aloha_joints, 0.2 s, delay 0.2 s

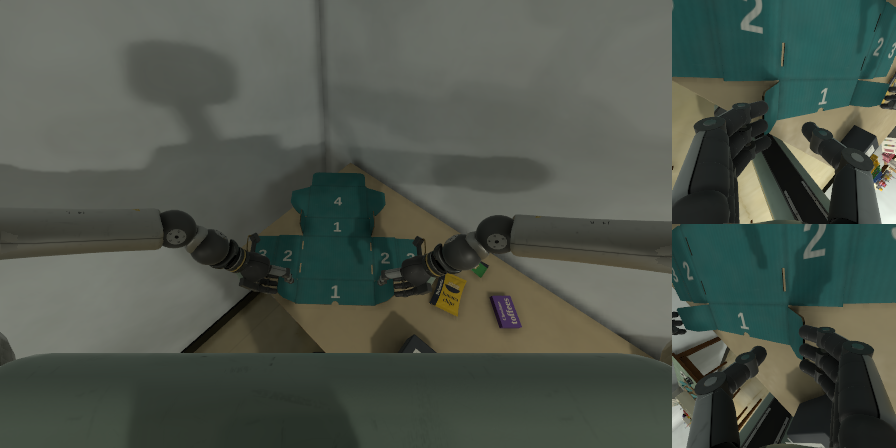R joints 71 60 -113 118 -35 -7 -133, 368 -155 85, 1 49 -87, -2 -87 -49, 37, tips 0 -30 144, 23 26 146, 0 25 146, -23 25 146. L joints 78 58 -121 117 -32 -3 -134, 375 157 86, -1 -49 -87, -2 -87 49, 39, tips 0 30 145, 23 -27 147, 0 -27 146, -23 -22 145. Torso joints 820. Base. Head 0 57. Camera 122 0 774, 54 0 -84, 0 -100 0
[1.364, 1.013, -2.108, 2.035, -0.554, -0.058, -2.333, 0.31, 0.000, 0.030, 0.145, 0.023, -0.027, 0.147, 0.000, -0.027, 0.146, -0.023, -0.022, 0.145, 1.242, 1.052, -1.970, 2.061, -0.602, -0.121, -2.321, 0.30, 0.000, -0.030, 0.144, 0.023, 0.026, 0.146, 0.000, 0.025, 0.146, -0.023, 0.025, 0.146, 0.820, 0.000, 0.000, 0.000, 0.000, 0.995]

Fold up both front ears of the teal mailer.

[1.371, 1.034, -2.130, 2.006, -0.596, -0.076, -2.365, 0.31, 0.000, 0.030, 0.145, 0.023, -0.027, 0.146, 0.000, -0.027, 0.146, -0.023, -0.027, 0.146, 1.274, 1.069, -2.023, 2.037, -0.629, -0.136, -2.351, 0.31, 0.000, -0.030, 0.144, 0.023, 0.027, 0.147, 0.000, 0.027, 0.146, -0.023, 0.027, 0.146, 0.821, 0.000, 0.000, 0.000, 0.000, 0.994]
